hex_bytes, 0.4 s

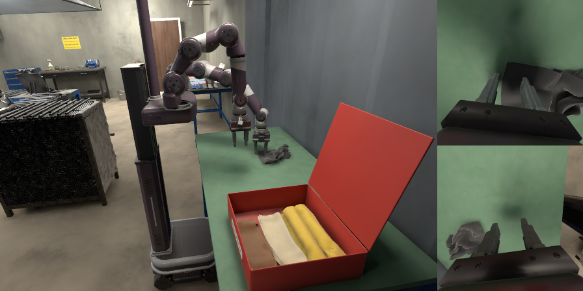R 86 480 1118, -1 100 0, -99 -1 -12, 46. L 219 617 1305, -1 100 1, 99 1 -11, 46. Base. Camera 631, -2 40 92, 100 4 0

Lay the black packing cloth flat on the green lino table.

8008008008008008008247FE80780A8037FB7FE887800800800
